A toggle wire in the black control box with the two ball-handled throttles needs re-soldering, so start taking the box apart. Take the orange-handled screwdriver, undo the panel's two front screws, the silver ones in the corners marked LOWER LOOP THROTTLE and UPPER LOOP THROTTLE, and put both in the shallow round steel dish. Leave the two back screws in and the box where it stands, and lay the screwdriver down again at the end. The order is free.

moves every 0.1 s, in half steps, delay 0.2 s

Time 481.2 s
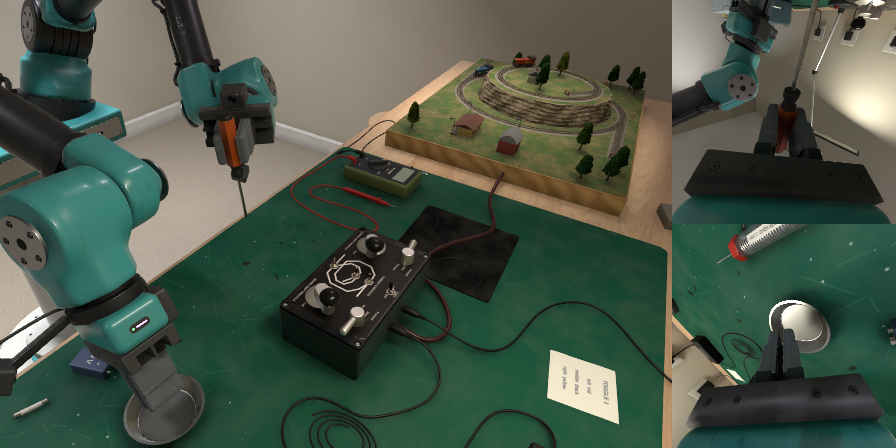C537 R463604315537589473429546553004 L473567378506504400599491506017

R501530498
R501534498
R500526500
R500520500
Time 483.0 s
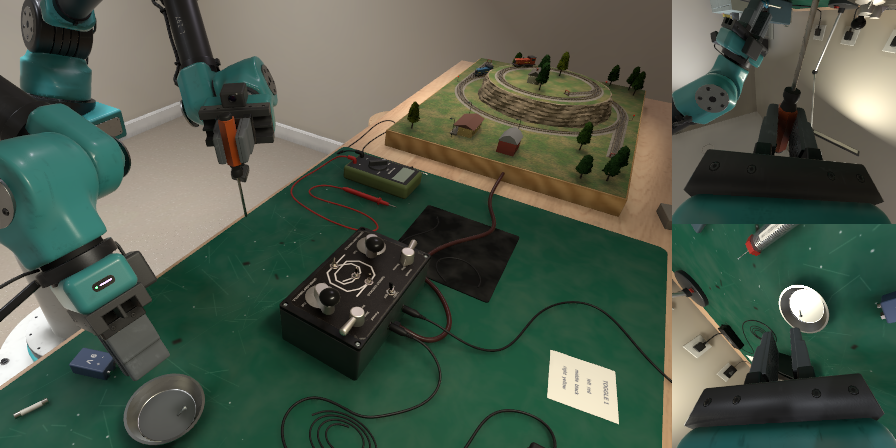C537 R460590320555578469447561559032 L473567378506504400599491506017

R495468528509500471500
R499484523507496483500
R498488518506496487500 L500500500
R497490516505496489500
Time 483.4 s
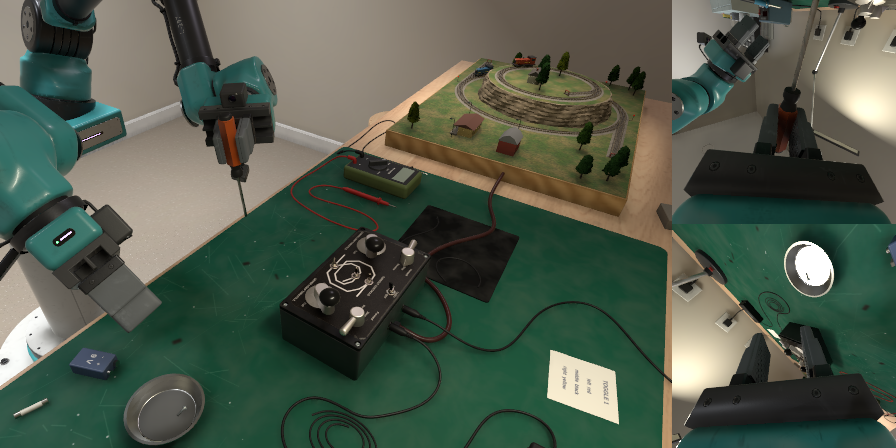C537 R459583325569567473461566564040 L473567378506504400599491506017

R498490518505496491500
R500492519505494491500
R500488519505494489500
R498490518507494490500
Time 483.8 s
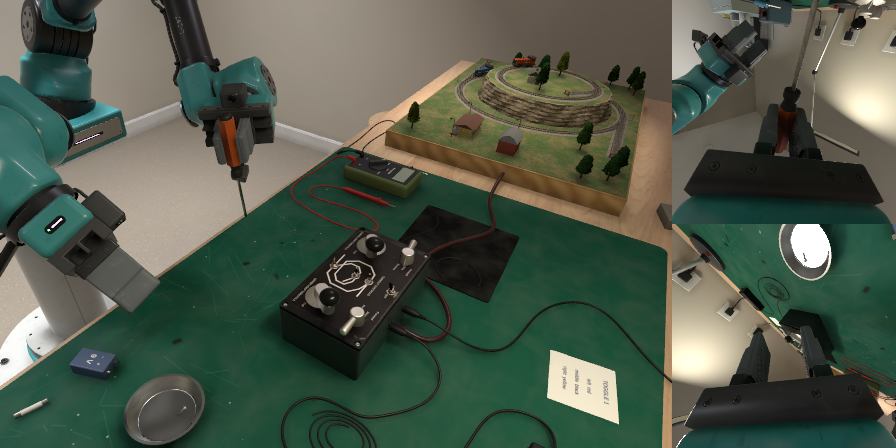C537 R459580329575562477465567565040 L473567378506504400599491506017

R500490521507494492500
R500492521505494489500
R500490519505494489500
R498488518507496490500
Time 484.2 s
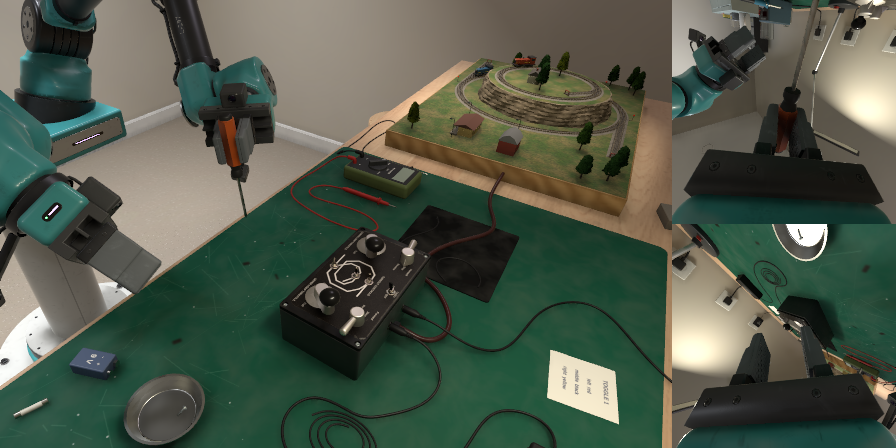C537 R459578333580557483467567567040 L473567378506504400599491506017

R497480537519496487500
R497470562533492483500
R496462572542490480500
R496456587555482477500
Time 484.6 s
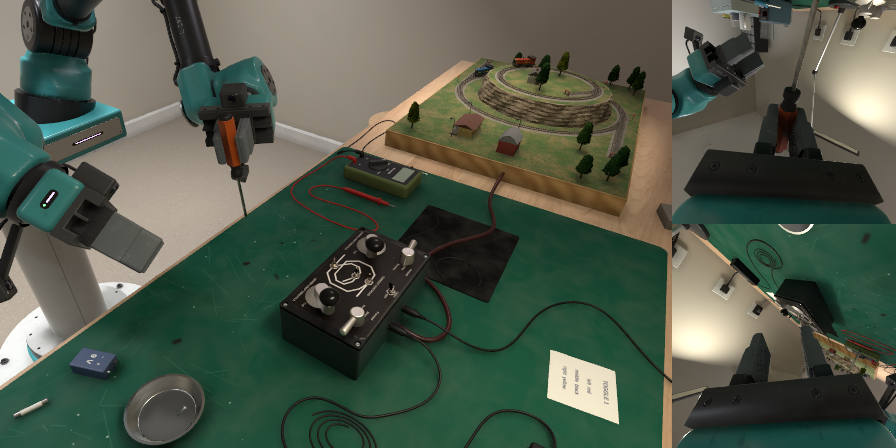C537 R458574340586550492471562573040 L473567378506504400599491506017

R494444605570468471500
R499440611575456473500
R513448598569452482500
R523464574550460488500
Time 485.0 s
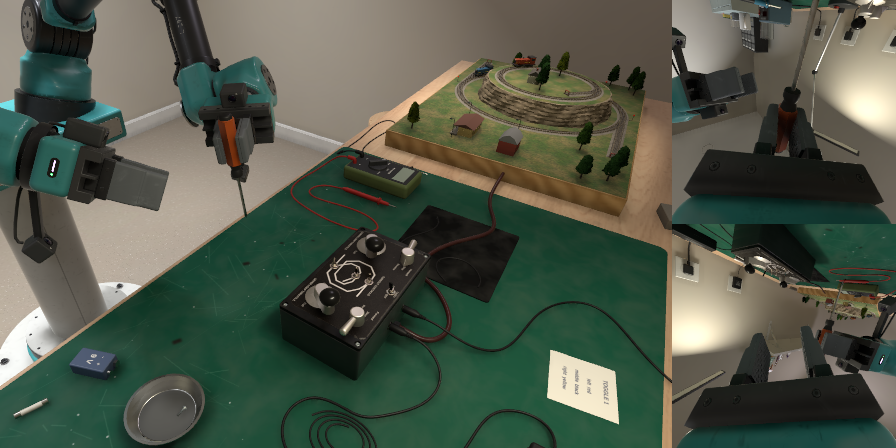C537 R457563361592530526465530589040 L473567378506504400599491506017

R528480544523478493500
R523490522508492496500
hold
hold
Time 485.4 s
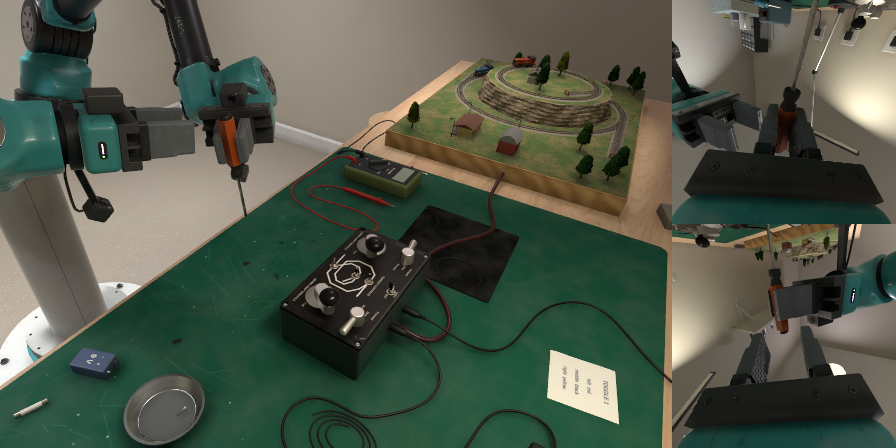C537 R462556375584512553446507584040 L473567378506504400599491506017

R503500499500500500496
R508502502
R515502507502500501500
R524500510
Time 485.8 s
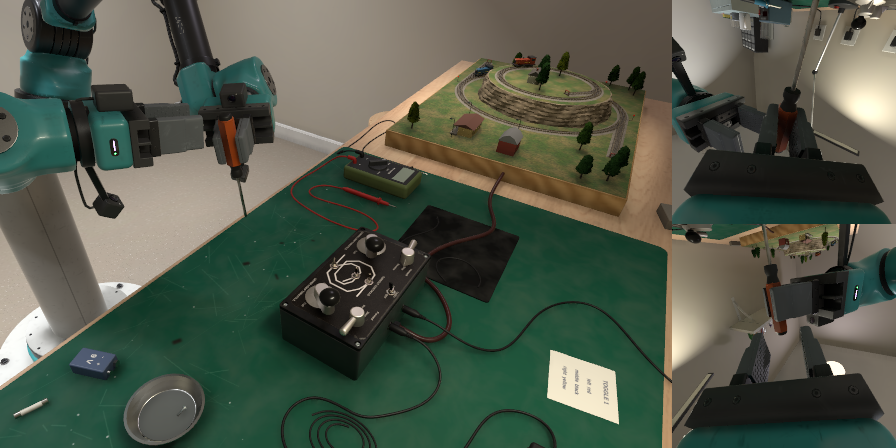C537 R463556375584512553446507584036 L473567378506504400599491506017

R532498512503500499500
R534496517504500499500
R533494521504500501500
R528492519504500501500
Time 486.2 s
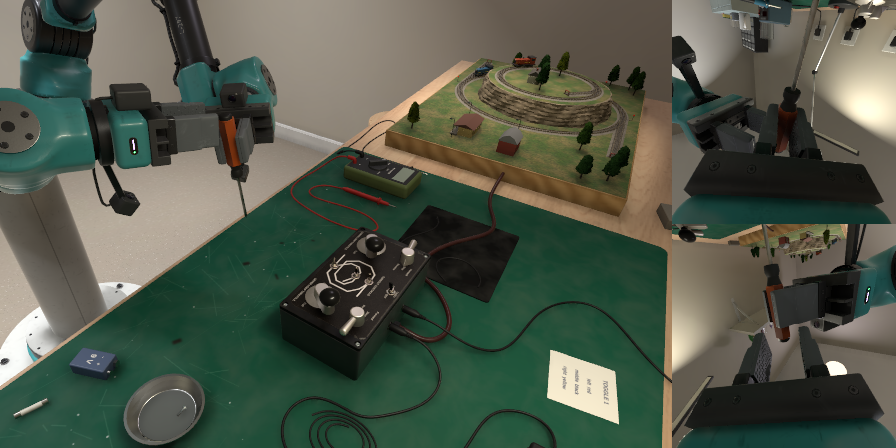C537 R469556378584511554445505584037 L474567378507504400599492506017

R528492519
R528492519
R526492518501502496463
R524494516
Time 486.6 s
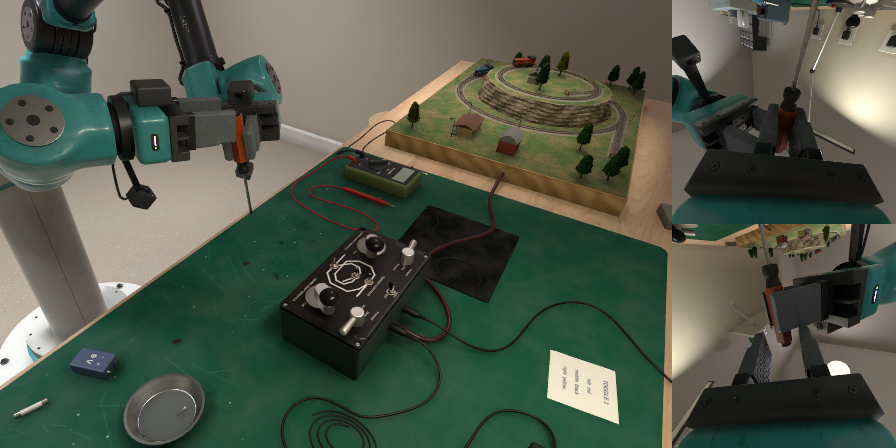C537 R472555380583512555444503583037 L476566380507503400600493507017

hold
hold
hold
hold
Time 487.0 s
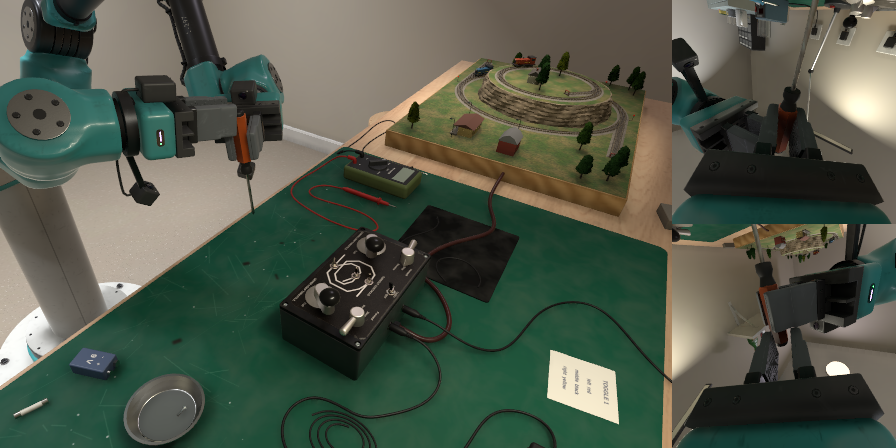C537 R472555380583512555444503583014 L476566380508502400600495508017

hold
hold
hold
hold
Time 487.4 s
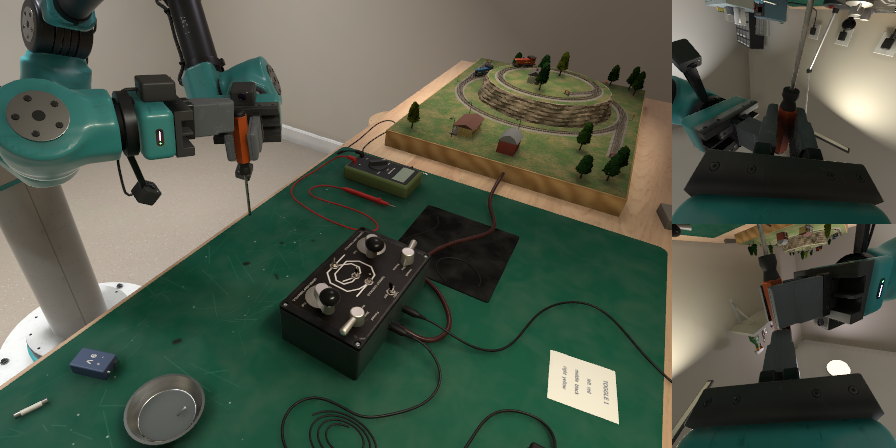C537 R472554380583510554445503584000 L476566380509503400600495509017

R508502509
R496504501501500498500
R485502493504500493500
R479500487508500488538
R476498484510500482500
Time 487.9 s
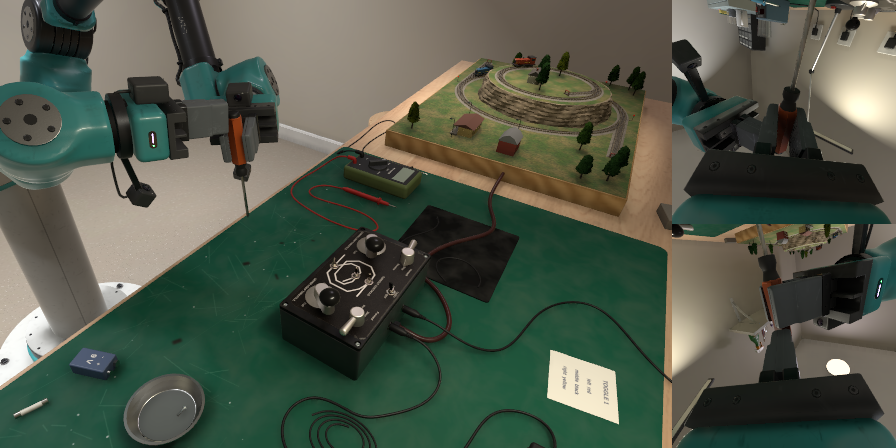C537 R469555378584506554445503584000 L473567378507504400599492506017

R474496483512500481500
R483496488508500488500
hold
hold
